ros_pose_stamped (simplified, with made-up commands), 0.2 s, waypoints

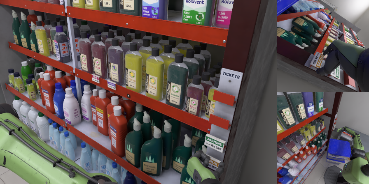R 461 -634 1, 99 -12 -12, 12 99 0, 37, tips 15 11 125, 15 83 126, 7 44 74, -10 40 66. Base. Camera -128 -747 534, 74 49 -46, 55 -83 0
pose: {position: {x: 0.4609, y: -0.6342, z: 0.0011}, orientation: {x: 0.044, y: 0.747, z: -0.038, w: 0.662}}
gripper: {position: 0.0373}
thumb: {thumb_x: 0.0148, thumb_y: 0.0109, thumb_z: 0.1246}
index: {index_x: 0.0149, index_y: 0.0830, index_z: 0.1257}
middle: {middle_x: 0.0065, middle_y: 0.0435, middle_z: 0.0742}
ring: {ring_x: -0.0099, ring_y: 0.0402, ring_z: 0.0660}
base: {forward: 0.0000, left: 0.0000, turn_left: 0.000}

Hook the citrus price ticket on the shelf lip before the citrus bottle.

pose: {position: {x: 0.4607, y: -0.6338, z: 0.0030}, orientation: {x: 0.045, y: 0.747, z: -0.038, w: 0.662}}
gripper: {position: 0.0230}
thumb: {thumb_x: 0.0153, thumb_y: 0.0168, thumb_z: 0.1241}
index: {index_x: 0.0154, index_y: 0.0762, index_z: 0.1252}
middle: {middle_x: 0.0065, middle_y: 0.0435, middle_z: 0.0722}
ring: {ring_x: -0.0099, ring_y: 0.0402, ring_z: 0.0640}
